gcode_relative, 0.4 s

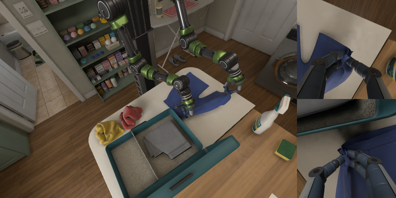R 593 -141 63, 8 0 -100, -97 21 -7, 0, tips 0 -10 145, 12 8 146, -12 6 147. L 678 162 107, 6 1 -100, 98 21 6, 0, tips 0 5 145, 12 -9 147, -12 -10 147. Base. Camera 872 -537 895, -53 27 -81, 60 79 -13

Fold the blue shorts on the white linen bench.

T1 G91 G1 X-17.8 Y0.6 Z18.5 A-0.1 B-2.4 C0.1 S0.0
T2 G91 G1 X-35.3 Y1.4 Z34.4 A-0.1 B-1.8 C0.0 S0.0
